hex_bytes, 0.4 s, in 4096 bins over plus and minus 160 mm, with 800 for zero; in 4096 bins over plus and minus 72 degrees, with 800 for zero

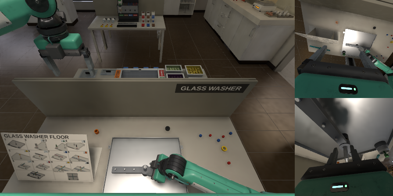R 18 763 189, -46 87 16, -32 0 -95, 40. L -247 284 372, 0 100 0, 100 0 0, 110. Base. Head 0 48. Camera 867, 0 75 67, 100 0 0

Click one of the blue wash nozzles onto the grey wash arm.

B256894B580C816824A207FA8107FB800800800000800800800800800
